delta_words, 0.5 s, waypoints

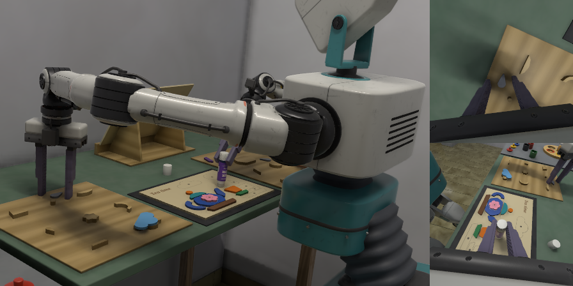R 59 383 1326, -36 68 -63, -87 0 49, 23. L -330 451 1159, 0 100 0, 99 0 -10, 53. Camera 469, 2 25 97, 100 -9 0

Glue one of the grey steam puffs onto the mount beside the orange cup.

R down 2 tipaway 0 close 23 L right 0 tipaway 0 close 38
